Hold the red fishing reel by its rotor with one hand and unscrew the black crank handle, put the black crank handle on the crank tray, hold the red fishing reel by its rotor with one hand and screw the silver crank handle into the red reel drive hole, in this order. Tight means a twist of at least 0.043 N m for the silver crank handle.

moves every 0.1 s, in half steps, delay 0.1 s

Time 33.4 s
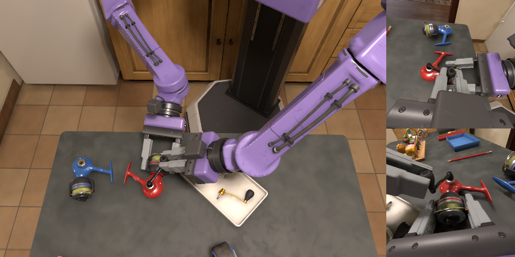C561 R477674318485539409401500516056e443628436 L481659319419556519522499597017e574565335

L426498492498496501500
L428498475498486501500
L438498456500478500500
L450498445501472502500
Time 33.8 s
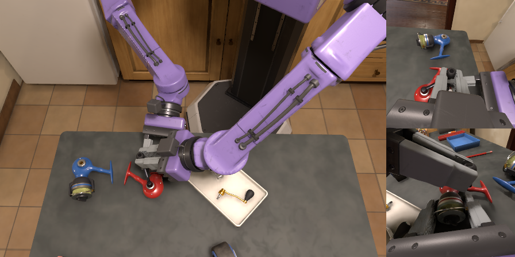C561 R478674318485539409401500516056e443628436 L468660319420556519523500597017e564569338

L469498433501466502500
L484498427500462500500
L504498423500460500500e510506493
L523498424500462500500
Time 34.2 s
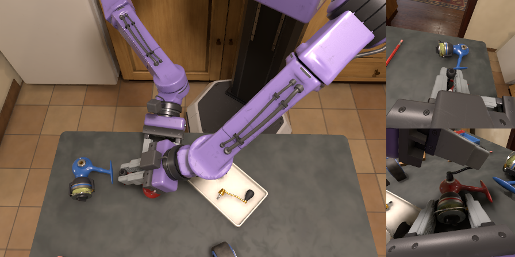C561 R478674318485539409401500516056e443628436 L461660309417556504504500600017e561573338

L542498435500466500500
L556498448500472500500
L567500464500482500500
L574500481
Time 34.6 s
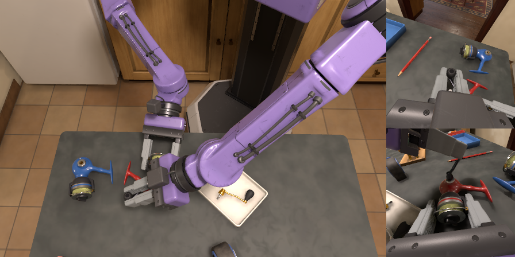C561 R478674318485539409401500516056e443628436 L465659297418556487485500599017e567574334

L576500503500502500500
L572500521500510500500
L564500541500518500500e542470503
L552500556499526498500e529468507
